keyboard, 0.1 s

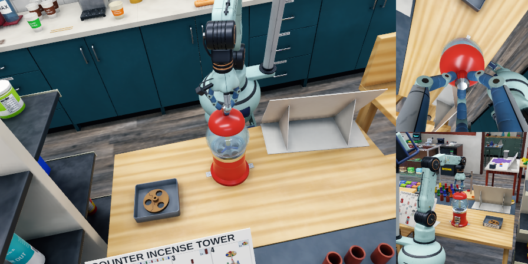R 20 593 700, 0 100 1, -11 -1 99, 26, tips 0 -21 146, 18 10 147, -19 10 146. Base. Camera 939, -8 70 71, 99 12 0

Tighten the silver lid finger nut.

> q12 z16 thumb 0 -1 0
